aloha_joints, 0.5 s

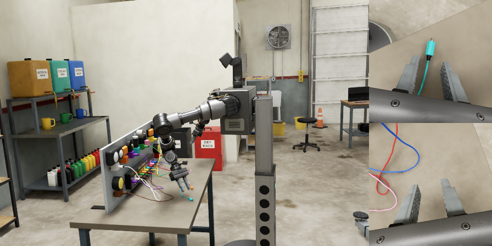R joints 90 53 -117 128 -56 -44 -24, 480 -320 985, 50 0 -87, 0 -100 0, 33. L joints 81 26 -133 100 -72 9 130, 317 342 865, -51 31 -80, 53 85 -1, 33. Torso joints 858. Base. Camera -303 2064 1584, 33 -93 -17, -95 -32 -5
[1.411, 0.452, -2.328, 1.739, -1.259, 0.157, 2.269, 0.30, 1.572, 0.925, -2.037, 2.241, -0.983, -0.771, -0.419, 0.30, 0.858, 0.000, 0.000, 0.000]

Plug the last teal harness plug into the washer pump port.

[1.305, 0.472, -2.354, 1.692, -1.207, 0.073, 2.253, 0.25, 1.571, 0.927, -2.037, 2.240, -0.980, -0.771, -0.423, 0.30, 0.858, 0.000, 0.000, 0.000]
